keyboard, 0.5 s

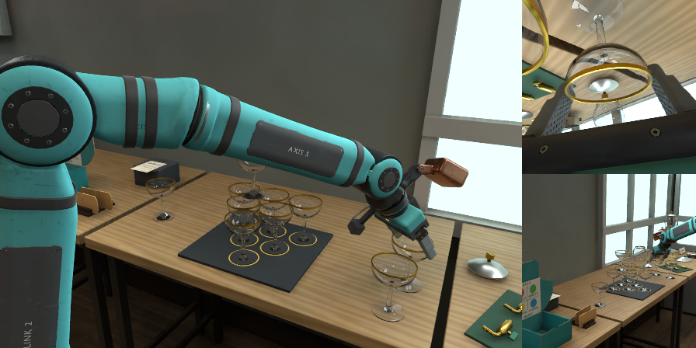R 330 434 763, 54 81 25, -42 0 91, 85. Camera 540, 0 34 94, 100 -1 0

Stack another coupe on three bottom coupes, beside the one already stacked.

> a14 r35 w9 x5
